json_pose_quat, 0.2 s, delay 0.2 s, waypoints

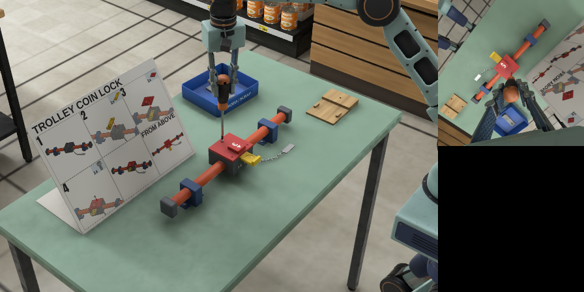R 621 141 1118, 0 1 -100, 52 85 1, 31. Base. Camera -248 1197 2025, 50 -60 -63, -77 -64 -1
{"arm": {"position": [0.621, 0.141, 1.118], "rotation": [0.001, -0.271, -0.963, -0.004], "gripper": 0.031}, "base": [0.000, 0.000, 0.000]}

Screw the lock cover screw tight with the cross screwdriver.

{"arm": {"position": [0.621, 0.141, 1.109], "rotation": [0.001, -0.305, -0.952, -0.004], "gripper": 0.021}}
